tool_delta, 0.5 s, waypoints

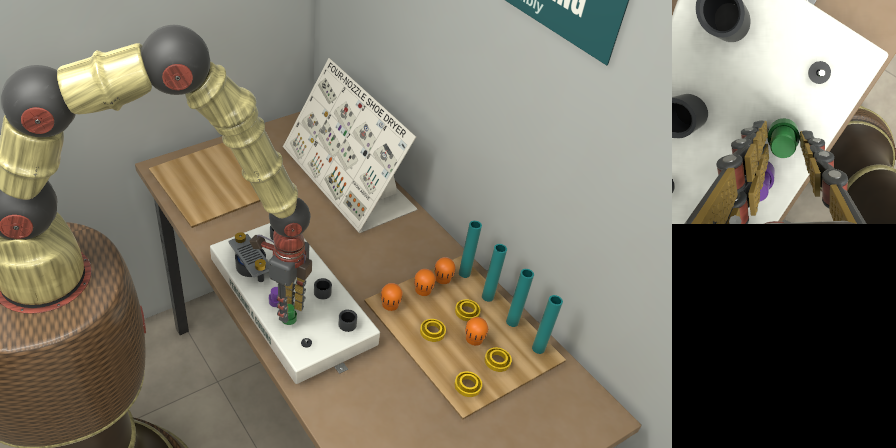R -56 1303 1105, -1 100 0, -45 -1 -89, 34. Base. Camera 2144, 3 69 73, 100 -4 0

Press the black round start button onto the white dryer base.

R491489455500500499500 B500500500
